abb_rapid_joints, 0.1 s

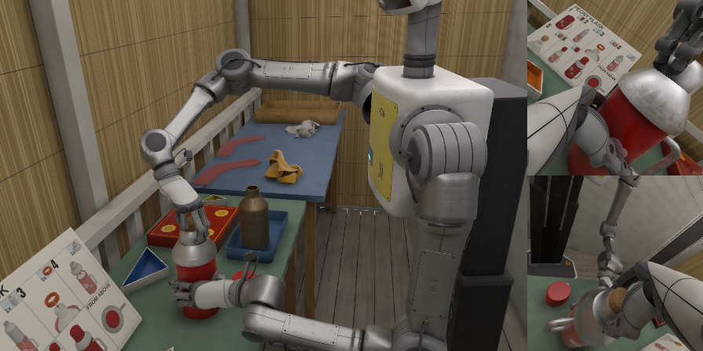R joints 94 35 -113 75 -23 59 73, 576 7 231, 0 2 -100, -66 75 2, 54, tips 13 14 134, 27 83 135, 7 85 136, -11 47 60. L joints -1 9 -17 97 -150 19 -123, 580 8 91, 43 -85 -31, -89 -45 1, 102, tips 9 11 132, 25 -112 135, 7 -104 136, -11 -104 131. Torso joints 779. Base. Camera 366 926 773, 3 -92 -39, -100 -1 -4
T_ROB_R: MoveAbsJ [93.9,34.9,-112.7,74.6,-23.5,58.7,72.9], vmax, fine, tool0;
T_ROB_R: g_MoveTo 54.2;
T_ROB_R: Set_thumb [12.5,13.6,133.8];
T_ROB_R: Set_index [26.5,83.5,135.2];
T_ROB_R: Set_middle [7.4,84.6,135.6];
T_ROB_R: Set_ring [-11.1,46.8,60.2];
T_ROB_L: MoveAbsJ [-1.0,8.9,-16.9,97.2,-150.2,19.4,-123.2], vmax, fine, tool0;
T_ROB_L: g_MoveTo 102.2;
T_ROB_L: Set_thumb [8.7,10.6,132.2];
T_ROB_L: Set_index [25.1,-112.1,134.9];
T_ROB_L: Set_middle [7.0,-103.5,136.2];
T_ROB_L: Set_ring [-10.7,-103.8,131.4];
Set_torso [779.0];
Set_base [0.0,0.0,0.0];

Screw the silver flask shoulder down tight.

T_ROB_R: MoveAbsJ [93.9,34.9,-112.7,74.6,-23.5,58.7,73.0], vmax, fine, tool0;
T_ROB_R: g_MoveTo 40.3;
T_ROB_R: Set_thumb [12.5,23.6,132.8];
T_ROB_R: Set_index [25.6,78.5,134.3];
T_ROB_R: Set_middle [7.4,79.6,134.6];
T_ROB_R: Set_ring [-11.1,46.6,60.2];
T_ROB_L: MoveAbsJ [-1.2,8.7,-16.8,97.4,-150.5,19.6,-123.4], vmax, fine, tool0;
T_ROB_L: g_MoveTo 87.1;
T_ROB_L: Set_thumb [1.7,-21.3,133.1];
T_ROB_L: Set_index [24.5,-91.6,139.1];
T_ROB_L: Set_middle [6.3,-90.1,135.5];
T_ROB_L: Set_ring [-10.9,-96.6,132.1];
